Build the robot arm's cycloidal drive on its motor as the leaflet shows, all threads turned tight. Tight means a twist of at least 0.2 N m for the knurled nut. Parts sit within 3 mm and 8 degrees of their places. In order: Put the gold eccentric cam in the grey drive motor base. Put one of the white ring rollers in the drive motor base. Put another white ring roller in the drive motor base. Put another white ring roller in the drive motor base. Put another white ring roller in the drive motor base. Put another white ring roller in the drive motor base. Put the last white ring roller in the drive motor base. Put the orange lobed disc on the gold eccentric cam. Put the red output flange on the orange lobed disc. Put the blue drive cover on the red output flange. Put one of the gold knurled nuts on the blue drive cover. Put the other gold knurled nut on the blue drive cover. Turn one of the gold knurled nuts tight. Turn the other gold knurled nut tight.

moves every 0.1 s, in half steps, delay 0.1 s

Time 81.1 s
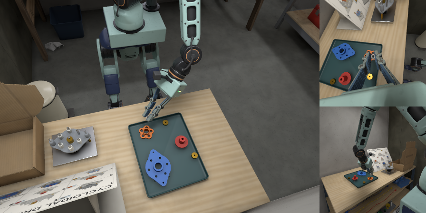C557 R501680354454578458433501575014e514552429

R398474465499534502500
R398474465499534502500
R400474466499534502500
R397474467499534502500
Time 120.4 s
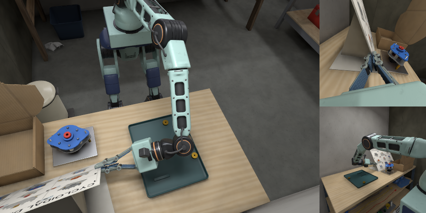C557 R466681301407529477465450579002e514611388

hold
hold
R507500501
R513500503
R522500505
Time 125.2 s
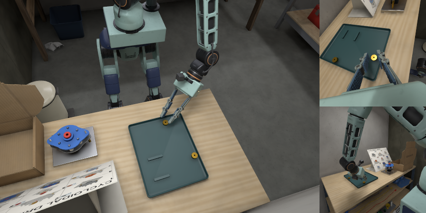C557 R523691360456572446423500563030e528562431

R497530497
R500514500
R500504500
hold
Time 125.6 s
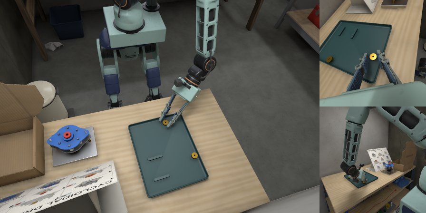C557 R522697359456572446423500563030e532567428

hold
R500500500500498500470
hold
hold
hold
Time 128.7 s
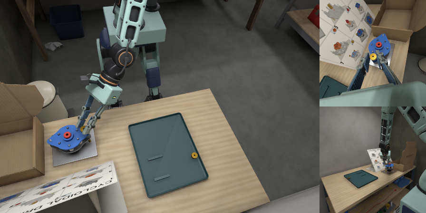C557 R448670334455572446423500564024e496549421

R501504498
R501506498
R500508500
R502510501
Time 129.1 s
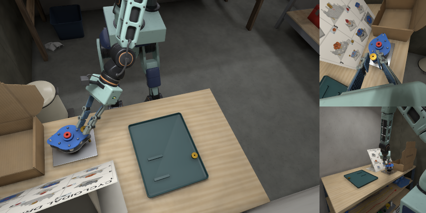C557 R448671334455572446423500564024e496550420

hold
R500502500
hold
hold
R500504500
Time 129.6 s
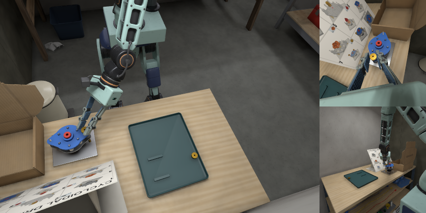C557 R448673334455572446423500564024e496550419

R500510500
R500512500
R500510500
R500506500
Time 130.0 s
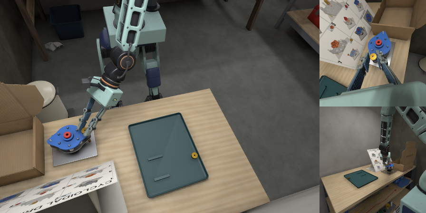C557 R448674334455572446423500564024e495551418

hold
hold
R500502500500500500510
R500502500500500500509
hold
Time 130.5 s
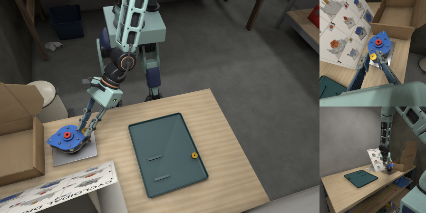C557 R448675334455571446423500564025e495551418

R500500500
hold
hold
R508472499
R523450498
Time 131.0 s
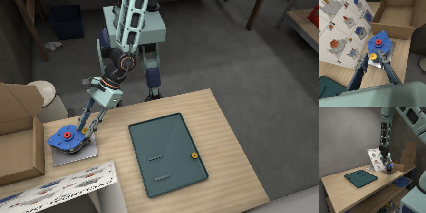C557 R448675334455572446423500564033e495551417

R558466497500502500500
R587498493
R603514491500504500500
R602516492500504500500
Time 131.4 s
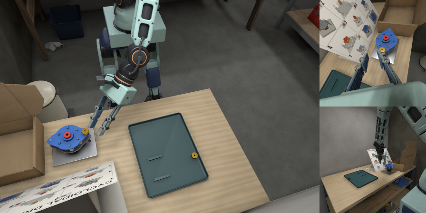C557 R462669333455571446424500565033e501549424

R603516494
R604516492500502500500
R604514492500504500500
R603516491
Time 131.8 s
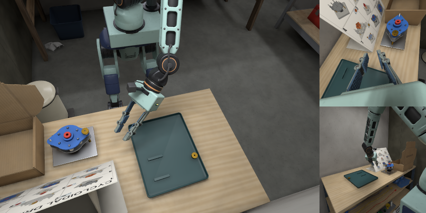C557 R485672331453571447425500567033e508553423

R603516491500502500500
R603516491500502500500
R602514492498504499500
R600514491
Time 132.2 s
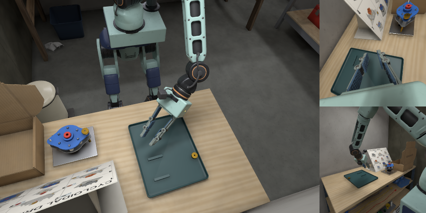C557 R508676329452571449427500568033e516560420

R603516491500502500500
R603516491500502500500
R603516491500502500500
R602516492498502499500
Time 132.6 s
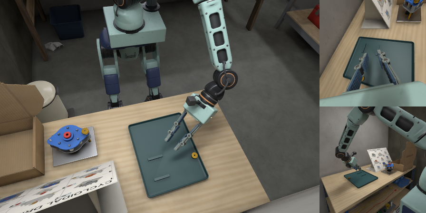C557 R530679327451571450429500570033e525570417

R597518491498502499500
R590520493
R562530495500500500500
R530536496
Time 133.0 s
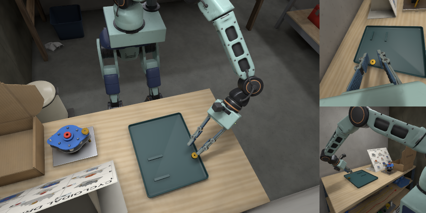C557 R550683325450571451430500572033e534584414

R508526497498500499500
hold
hold
hold
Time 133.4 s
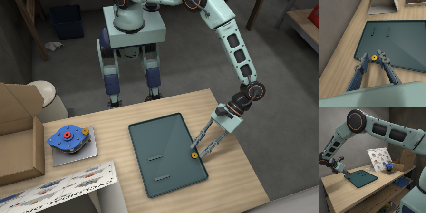C557 R552688325450571451431500572033e537590412

R495522493500500500497
R491542489
R492542491
R497530497
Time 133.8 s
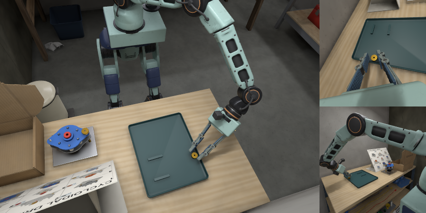C557 R551694324449571451431500572030e537593411

hold
R502504501
R500500500
hold
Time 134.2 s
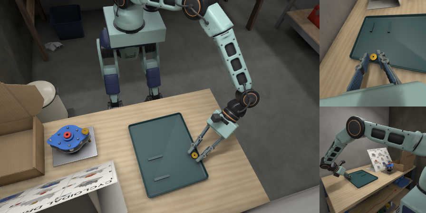C557 R551696324450571451431500572030e538595410

R500500500500500500470
hold
hold
hold
hold
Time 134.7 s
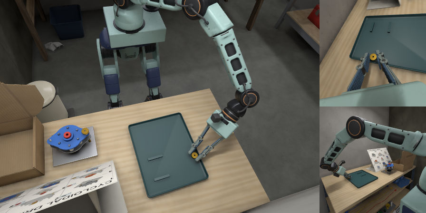C557 R551696324450571451431500572024e538595411

hold
hold
hold
R482476500504500495500
R460456500508500491500
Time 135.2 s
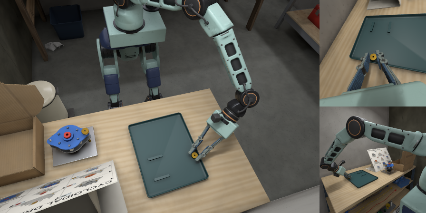C557 R551696324450571451431500572023e538595411

R431456501514502483500
R407472501520504480500
R397478501522504477500
R394476501524504476500
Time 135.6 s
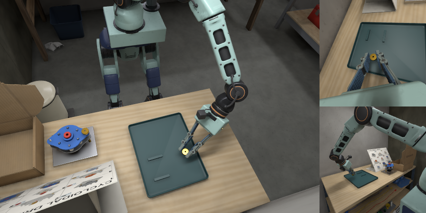C557 R538688324458580458431501573023e525578409

R397476501522504477500
R397478501521504479500
R397478501518504482500
R394476501516504485500
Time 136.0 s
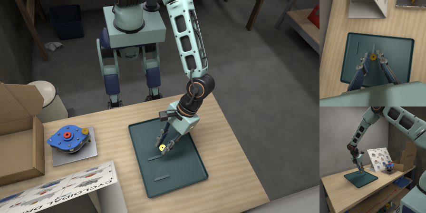C557 R515683324472592473433502574023e502565405

R394476501512504489500
R397476501507504492500
R395476499504504498500
R393476498502504501500
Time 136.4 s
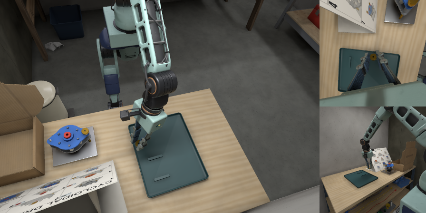C557 R492678324480596481435502576023e483559405

R395478499498504506500
R394478501492504512500
R395476499488504516500
R393476498486504520500
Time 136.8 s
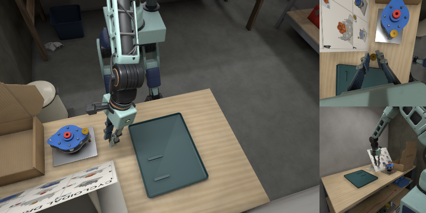C557 R468673324476595480438501578023e475554409

R392474497483504523500
R393474498482504524500
R393474498481504526500
R396478498481504526500e534498506
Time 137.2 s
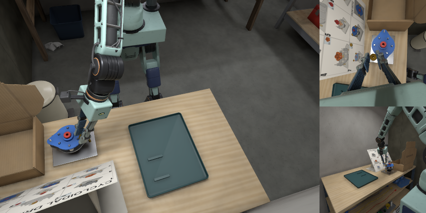C557 R445667323461587470440501580023e474551413

R399486498481504526500
R409496498482504524500
R443518499488502516500
R477536499495500509500
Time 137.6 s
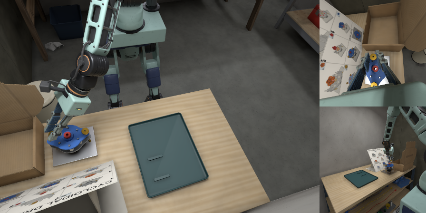C557 R423665324446574460442501581023e482552412

R496526499
R500510500
hold
hold
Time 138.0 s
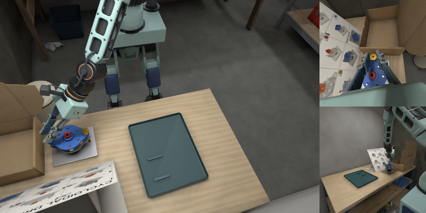C557 R420670324443571459442501581023e488557408

hold
hold
R501504498
R501506498
R501510498
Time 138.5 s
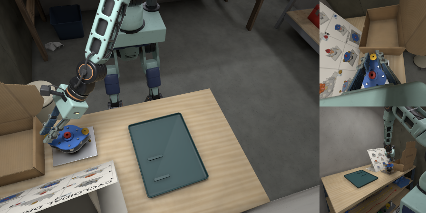C557 R420670323443571459442501581023e488557407

R500510500
hold
hold
R500500500498500499500
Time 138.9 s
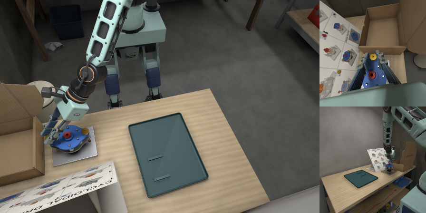C557 R420672323443571459442501581023e489559406

hold
hold
R500504500
R500510500
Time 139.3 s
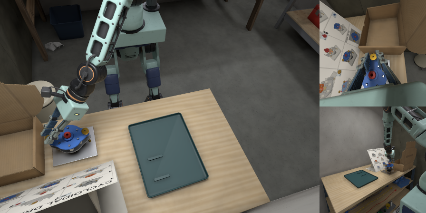C557 R420672323444571458442501581023e489559406

R500512500
R500510500
R500506500
hold
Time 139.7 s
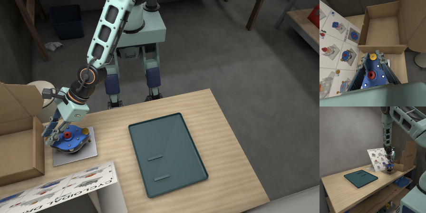C557 R420674323444571458442501581023e491561405

hold
R500502500500500500510
R500502500500500500509
hold
R500500500
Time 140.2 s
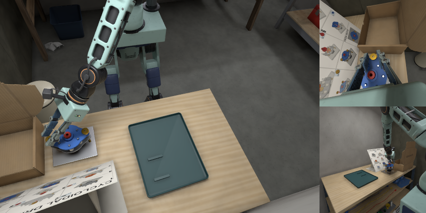C557 R420674323444571458442501581032e491561405

hold
hold
R498502499507500492500
R497502500514500483500
R492498501517500477500
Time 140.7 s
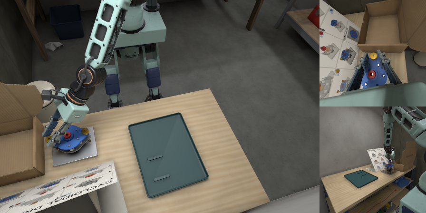C557 R420675323446574461442501581032e487560405

R498496499518500473500
R500496497520500470500
R498498499520500470500
R498500499520500470500
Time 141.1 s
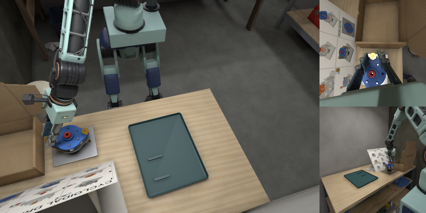C557 R419674323462588472443501582032e462556409

R500500497520498470500
R498502499519498472500
R498504499519500472500
R498504499519500472500
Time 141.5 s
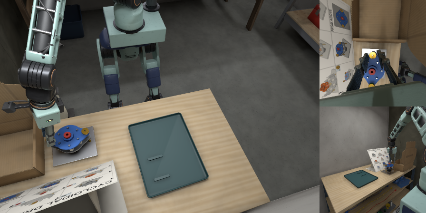C557 R419673322481597486442501582032e446561408

R498504499517500475500
R500502500513500479500
R500502500509500487500
R497502500505500494500
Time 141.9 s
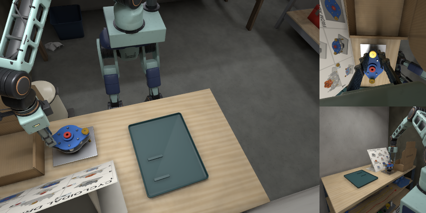C557 R418674322499600497443502582032e437570404

hold
hold
hold
R500500500500466500500
R500502500500430497500
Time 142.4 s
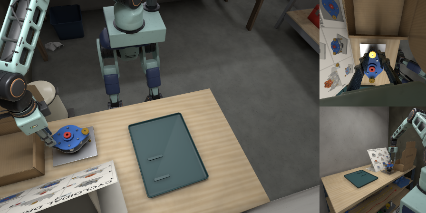C557 R418674322500600499442501582032e436572403

R499502502500416497500
R499500502500422500500
R499500502500452500500
R500502500500484500500
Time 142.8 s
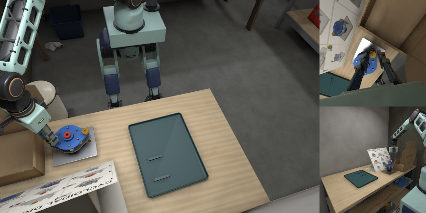C557 R418674322501600499408502539032e432573405

hold
hold
R500500500500500500468
hold
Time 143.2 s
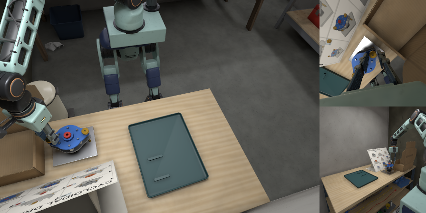C557 R418674322501600499405502532032e431574405

hold
hold
R503500500500508500500
R503500500500546500500
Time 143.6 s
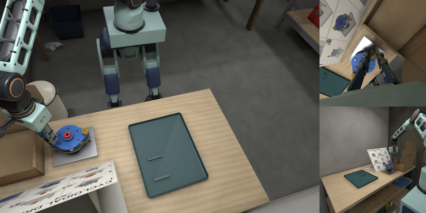C557 R418674322501600499405501532024e431574405

R503500500500586500500
R503500500502604501500
R501500498502606501500
R501500498500608500500
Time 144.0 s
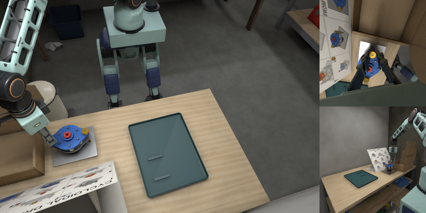C557 R418674322501600499435502576024e435572403

R501498498500610500500
R501498498502608501500
R501498498502608501500
R498498499502608501500
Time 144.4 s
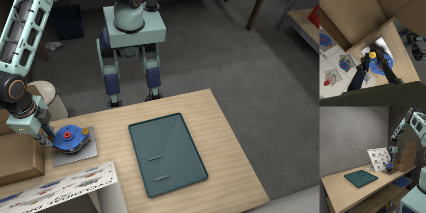C557 R418675322501600499511501599024e440571401

R498498499502610501500
R498498499502608501500
R498498499500608500500
R499498502500608500500
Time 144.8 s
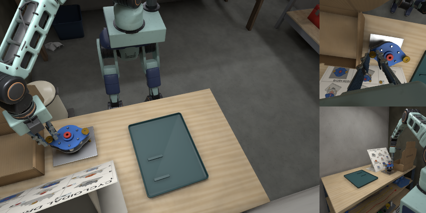C557 R418675322500600499581500559024e446571399

R499498502502608501500
R499498502502608501500
R499498502500608500500
R499498502500608500500
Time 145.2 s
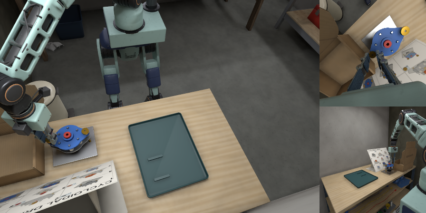C557 R417675322500600500598500481024e451572397

R499498502500608500500
R500498503500608500500
R500498503502610501500
R500498503502608501500
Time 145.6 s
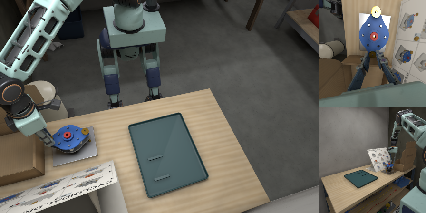C557 R417675322500600499553499415023e456573395

R500498503500608500500
R500498503500608500500
R502498501500608500500
R503498503500608500500
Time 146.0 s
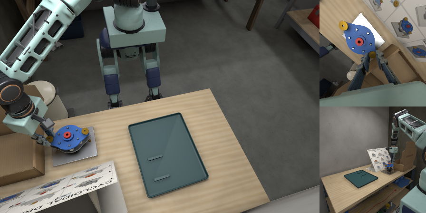C557 R417675322501600500474500403023e461574393

R503498503502606501500
R502498501502608501500
R503498500500608500500
R503498500500608500500
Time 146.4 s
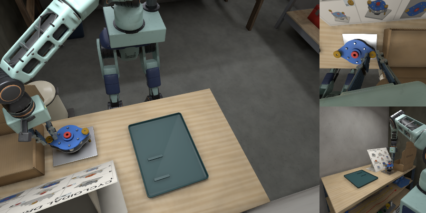C557 R417675323500600499412500453023e466576391

R503498500500608500500
R503498500500608500500
R503498500500600500500
R501498498500564500500
